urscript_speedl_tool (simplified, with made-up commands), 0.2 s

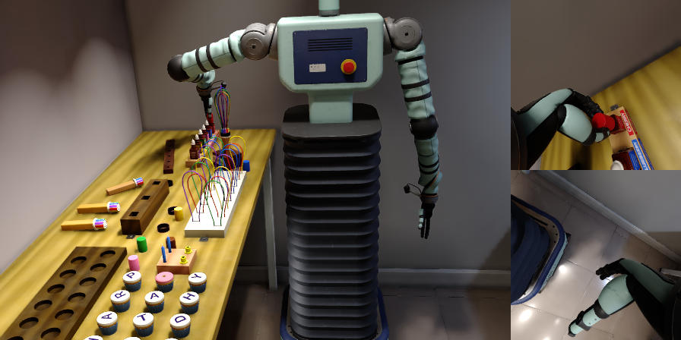R 562 1034 1859, -31 70 -64, 34 72 61, 81, tips 13 -10 103, 18 89 104, 3 90 105. L -237 665 2302, 5 98 -20, 22 -21 -95, 20, tips 13 -24 104, 20 -57 105, 6 -55 105. Base. Camera 1588, -2 37 93, 100 6 0

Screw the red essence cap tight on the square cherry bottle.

right: speedl(in_tool([0.000, 0.000, 0.000, 0.00, 0.00, 0.00]), a=5)
right: rq_move(0)
right: set_thumb([0.000, 0.000, 0.000])
right: set_index([0.000, 0.000, 0.000])
right: set_middle([0.000, 0.000, 0.000])
left: speedl(in_tool([-0.002, -0.001, 0.000, -0.02, -0.41, 1.91]), a=5)
left: rq_move(241)
left: set_thumb([0.002, -0.008, -0.002])
left: set_index([-0.001, 0.006, -0.002])
left: set_middle([-0.004, 0.015, -0.003])
set_base([0.000, 0.000, 0.00])
